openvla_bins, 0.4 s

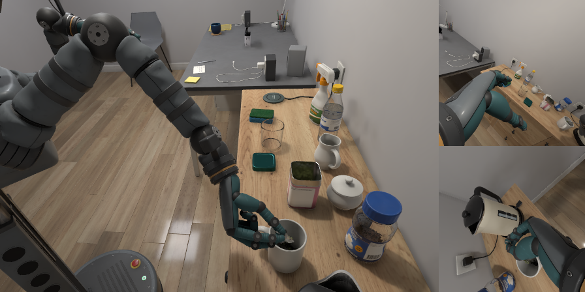R 103 158 463, 90 42 -11, -43 89 -16, 0, tips 15 40 123, 24 50 125, 6 52 125, -10 43 56, -22 42 51. L -295 -306 775, 70 69 -18, -66 54 -52, 96, tips 15 12 123, 21 -106 124, 4 -106 125, -13 -107 122, -28 -104 102. Camera 590, -7 -79 -61

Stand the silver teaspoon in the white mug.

137 121 145 83 114 151 0 128 128 128 128 128 128 128 128 128 128 128 128 128 128 128 128 128 129 128 128 128 255 128 128 128 128 128 128 128 128 128 128 128 128 128 128 128
